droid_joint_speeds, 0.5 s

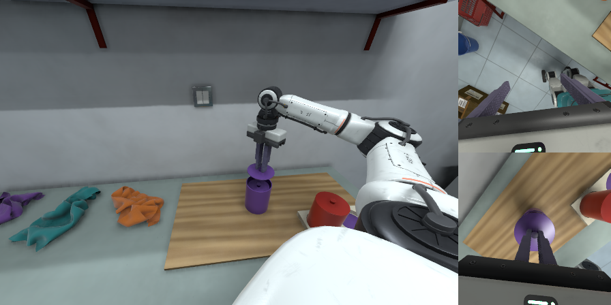R joints 83 89 -69 102 -87 103 -72, 364 -503 226, 0 0 -100, -100 8 0, 16. L joints 139 62 -98 109 125 -115 54, 330 300 411, 0 0 -100, 0 -100 0, 128. Torso joints 387. Base. Head -47 31. Camera 131 -66 579, 58 -63 -51, -74 -68 0

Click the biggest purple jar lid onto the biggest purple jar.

[-0.20, 0.05, -0.14, 0.05, -0.06, -0.34, -0.01, 1.00, 0.00, 0.00, 0.00, 0.00, 0.00, 0.00, 0.00, 0.00, 0.000, 0.000, 0.000, 0.000, 0.00, 0.00]
